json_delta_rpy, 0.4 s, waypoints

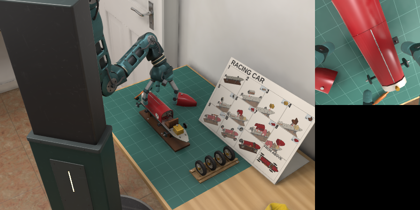R 323 -168 103, -12 6 -99, 17 99 4, 120, tips 0 -68 153, 60 34 153, -59 34 152. Base. Camera -812 -462 997, 76 20 -62, 25 -97 -2

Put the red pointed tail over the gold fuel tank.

{"arm": {"position": {"x": 13.2, "y": -9.6, "z": 39.9}, "rotation": {"roll": 5.8, "pitch": -13.1, "yaw": -18.3}, "grip": 0.73, "thumb": {"thumb_x": 0.0, "thumb_y": 6.7, "thumb_z": 0.0}, "index": {"index_x": -6.5, "index_y": -3.6, "index_z": 0.0}, "middle": {"middle_x": 6.8, "middle_y": -4.2, "middle_z": 0.0}}, "base": {"forward": 0.2, "left": 0.0, "turn_left": 0.0}}
